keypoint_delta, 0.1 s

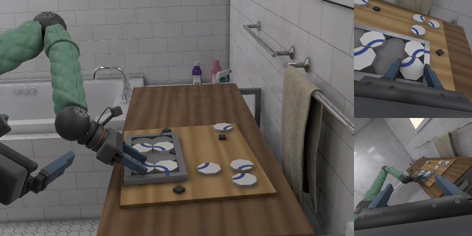R -224 253 584, 29 10 95, 86 41 -30, 110. L -112 516 1016, 79 61 7, 9 0 -100, 59. Base. Camera 1404, -1 36 93, 100 4 0

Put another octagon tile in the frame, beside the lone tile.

R500500500500500500500500500 L501500500500502485497500515 B500500500
